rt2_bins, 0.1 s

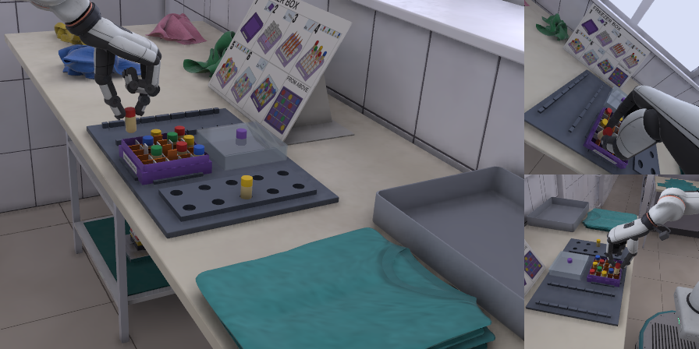R 525 126 981, 4 1 -100, 100 1 4, 7, tips 22 45 177, 22 83 178, 9 62 98, -14 58 87, -31 57 78. Base. Camera 138 -1096 1460, 44 79 -43, 88 -47 5

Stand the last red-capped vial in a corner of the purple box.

0 129 128 125 127 132 128 255 128 128 128 128 128 128 128 128 128 128 128 128 128 128 128 128 128 128
